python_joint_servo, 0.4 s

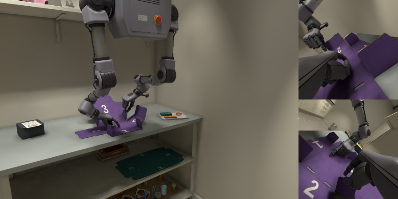R joints -11 -5 96 45 -81 -103, 323 -91 85, 19 21 -96, -6 98 20, 0, tips 15 37 124, 21 54 126, 5 45 63, -12 43 56, -28 40 51. L joints -9 -6 75 46 -74 -107, 255 71 -5, -1 -22 -98, -1 98 -22, 0, tips 33 -78 95, 26 -110 121, 5 -40 64, -11 -37 59, -27 -36 55. Torso joints 678. Base. Camera -894 579 461, 79 -57 -21, -58 -81 0
right.servo_j([-0.187, -0.086, 1.673, 0.788, -1.407, -1.801])
right.gripper.move(0.000)
right.move_thumb(0.015, 0.037, 0.124)
right.move_index(0.021, 0.054, 0.126)
right.move_middle(0.005, 0.045, 0.063)
right.move_ring(-0.012, 0.043, 0.056)
right.move_little(-0.028, 0.040, 0.051)
left.servo_j([-0.156, -0.102, 1.317, 0.807, -1.293, -1.865])
left.gripper.move(0.000)
left.move_thumb(0.033, -0.078, 0.095)
left.move_index(0.026, -0.110, 0.121)
left.move_middle(0.005, -0.040, 0.064)
left.move_ring(-0.011, -0.037, 0.059)
left.move_little(-0.027, -0.036, 0.055)
torso.move(0.678)
base.move(0.000, 0.000, 0.000)

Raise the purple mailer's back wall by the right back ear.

right.servo_j([-0.321, -0.108, 1.889, 0.764, -1.495, -1.735])
right.gripper.move(0.015)
right.move_thumb(0.015, 0.024, 0.124)
right.move_index(0.022, 0.067, 0.126)
right.move_middle(0.005, 0.043, 0.071)
right.move_ring(-0.012, 0.041, 0.062)
right.move_little(-0.028, 0.038, 0.057)
left.servo_j([-0.173, -0.123, 1.341, 0.735, -1.275, -1.845])
left.move_thumb(0.034, -0.078, 0.095)
left.move_index(0.024, -0.090, 0.126)
